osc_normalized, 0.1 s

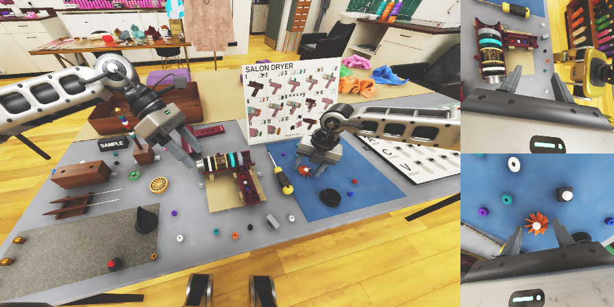R 454 -258 23, 0 0 -100, -43 -90 0, 59. L 366 95 182, -27 -60 -75, -95 6 29, 60. Base. Head 1 47. Camera 120 2 452, 68 2 -73, 2 -100 0

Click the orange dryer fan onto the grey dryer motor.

[0.000, 0.000, -0.012, 0.000, 0.000, 0.000, -0.08, 0.000, 0.000, 0.000, 0.000, 0.000, 0.000, -0.08, 0.000, 0.000, 0.000, 0.000, 0.000]
